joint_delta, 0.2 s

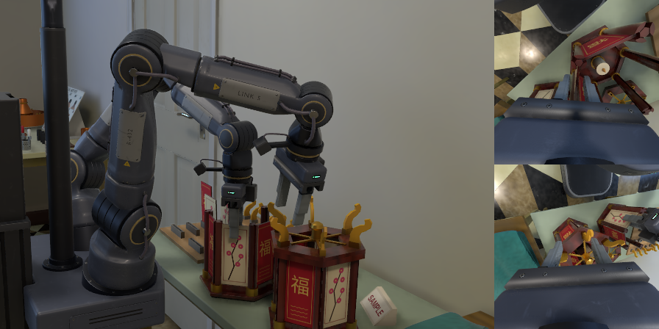R joints -18 -1 -50 93 -3 86 -32, 322 -408 292, 1 30 -96, 1 96 30, 56. L joints -43 50 18 87 -27 65 31, 336 -159 170, 0 0 -100, 65 76 0, 26. Torso joints 447. Base. Camera -312 -1381 642, 47 85 -22, 88 -48 2

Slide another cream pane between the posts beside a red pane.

L499466509473518559483504 B500500500
